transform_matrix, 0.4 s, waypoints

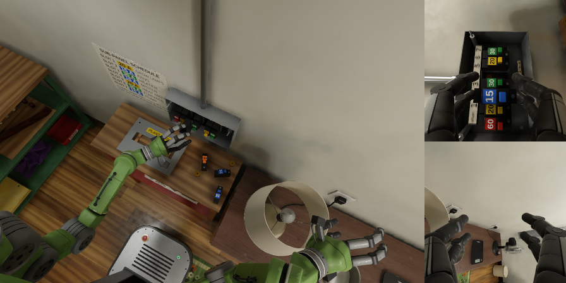R 481 -539 1369, 72 -61 -33, -4 -51 86, 90, tips 18 -53 146, 18 53 147, -18 53 147, -18 -53 147. L 619 30 1090, 83 -56 1, 2 1 -100, 55, tips 18 36 146, 18 -35 147, -18 -42 147, -18 43 147. Base. Camera 296 -211 1972, 36 14 -92, 45 -89 4
right matrix: 0.691 -0.036 0.722 0.481 0.608 -0.512 -0.607 -0.539 0.392 0.858 -0.332 1.369; gripper: 0.090; thumb: 0.018 -0.053 0.146; index: 0.018 0.053 0.147; middle: -0.018 0.053 0.147; ring: -0.018 -0.053 0.147
left matrix: -0.563 0.020 0.826 0.619 -0.826 0.007 -0.563 0.030 -0.017 -1.000 0.013 1.090; gripper: 0.055; thumb: 0.018 0.036 0.146; index: 0.018 -0.035 0.147; middle: -0.018 -0.042 0.147; ring: -0.018 0.043 0.147
base: 0.000 0.000 0.000

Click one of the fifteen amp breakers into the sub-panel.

right gripper: 0.091; thumb: 0.018 -0.052 0.147; index: 0.018 0.054 0.146; middle: -0.018 0.054 0.146; ring: -0.018 -0.054 0.146
left matrix: -0.548 0.005 0.837 0.659 -0.837 -0.002 -0.548 0.031 -0.001 -1.000 0.005 1.091; middle: -0.018 0.001 0.134; ring: -0.018 -0.002 0.134
base: 0.000 0.000 0.001
